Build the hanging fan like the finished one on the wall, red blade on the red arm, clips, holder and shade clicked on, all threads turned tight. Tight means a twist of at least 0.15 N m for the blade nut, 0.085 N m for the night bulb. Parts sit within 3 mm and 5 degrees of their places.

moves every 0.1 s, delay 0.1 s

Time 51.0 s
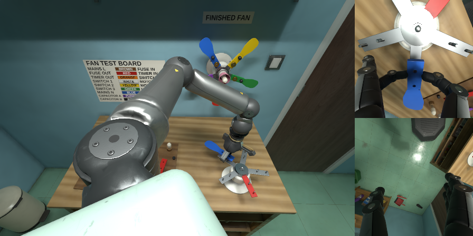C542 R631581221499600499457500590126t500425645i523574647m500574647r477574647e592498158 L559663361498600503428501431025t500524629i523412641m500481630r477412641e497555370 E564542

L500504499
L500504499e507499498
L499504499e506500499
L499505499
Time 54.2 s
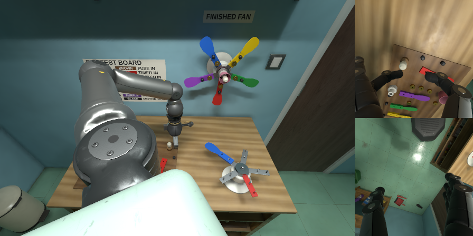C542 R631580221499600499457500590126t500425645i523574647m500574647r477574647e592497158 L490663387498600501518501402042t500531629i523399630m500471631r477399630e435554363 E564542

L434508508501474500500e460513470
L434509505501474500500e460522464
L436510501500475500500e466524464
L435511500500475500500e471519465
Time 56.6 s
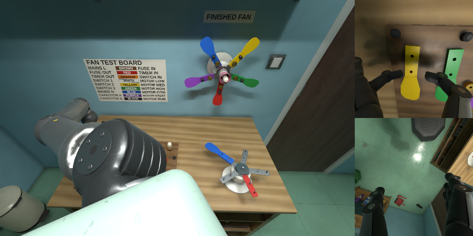C542 R632580221499600499457500590126t500425645i523574647m500574647r477574647e593498158 L387684395497600500599503486042t500531629i523398629m500471631r477398629e408581332 E564542

L496500503e506504504
L496501502e507506504
L496502501
L497502501
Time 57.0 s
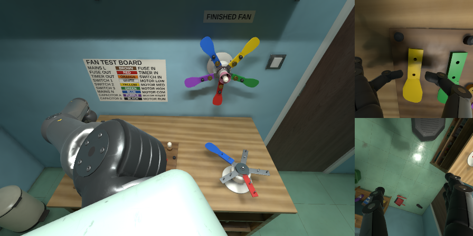C542 R632580221499600499457500590126t500425645i523574647m500574647r477574647e592498158 L386685397497600500599503486042t500531629i523398629m500471631r477398629e410583334 E564542

L499504500
L500504499e504506499
L500504498e503507498
L500504498e504505500
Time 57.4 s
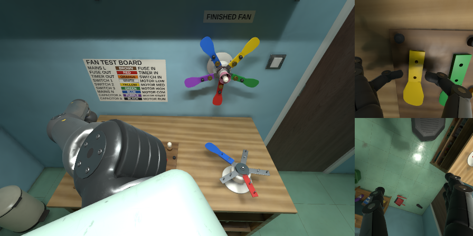C542 R632580221499600499457500590126t500425645i523574647m500574647r477574647e592498158 L385687397497600500599503486042t500531629i523398629m500471631r477398629e412584336 E564542

L499504499
L500505499
L500505499
L500504499
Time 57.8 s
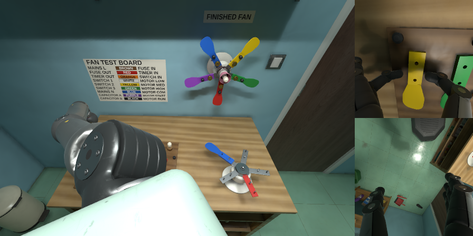C542 R632580221499600499457500590126t500425645i523574647m500574647r477574647e592498158 L385689397497600500599503486042t500531629i523398629m500471631r477398629e414586337 E564542

L499503499
hold
L499499499t500500501
hold
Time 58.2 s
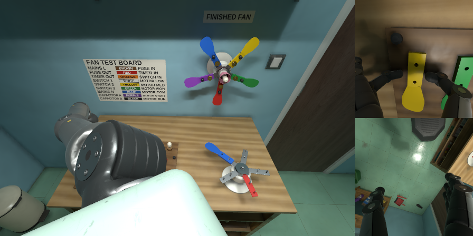C542 R632580221499600499457500590126t500425645i523574647m500574647r477574647e592498159 L385690397497600500599503486042t500531628i523398629m500471631r477398629e415586338 E564542

hold
hold
L500499498
hold
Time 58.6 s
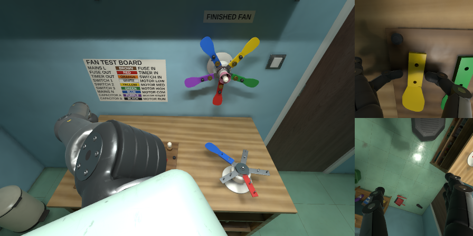C542 R632580221499600499457500590126t500425645i523574647m500574647r477574647e592498158 L385690397497600500599503486042t500531629i523398629m500471631r477398629e415586338 E564542

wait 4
Lt500496500m500504500
L500500499501501501500t500492500m500507500
Lt500489500m500510500
Lt500489500m500511500
